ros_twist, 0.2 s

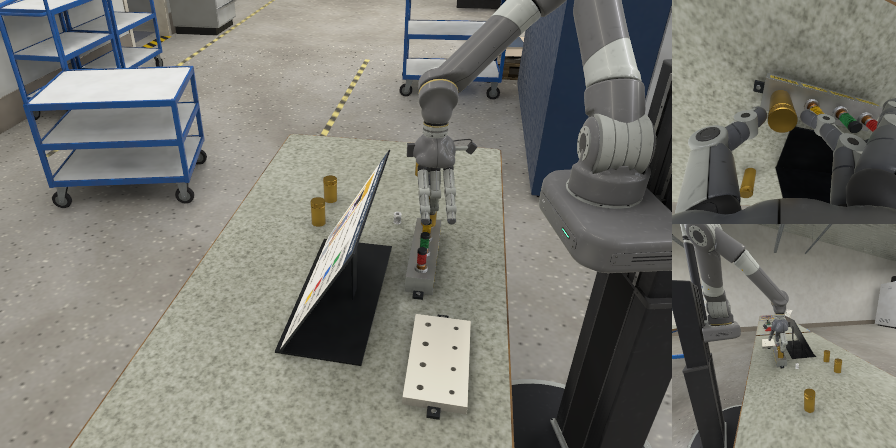R 371 -220 119, 1 7 -100, 4 100 7, 46, tips 0 -36 176, 30 125 157, 0 33 178, -30 125 157. Base. Camera 652 1032 854, -3 -84 -54, -100 5 -2

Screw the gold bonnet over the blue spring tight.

twist: {linear: {x: 0.000, y: 0.000, z: 0.000}, angular: {x: 0.00, y: 0.00, z: 0.00}}
gripper: {position: 0.045}
thumb: {thumb_x: 0.000, thumb_y: 0.011, thumb_z: 0.000}
index: {index_x: 0.000, index_y: 0.000, index_z: 0.000}
middle: {middle_x: 0.000, middle_y: -0.010, middle_z: 0.000}
ring: {ring_x: 0.000, ring_y: 0.000, ring_z: 0.000}
cmd_vel: {linear: {x: 0.000, y: 0.000}, angular: {z: 0.00}}
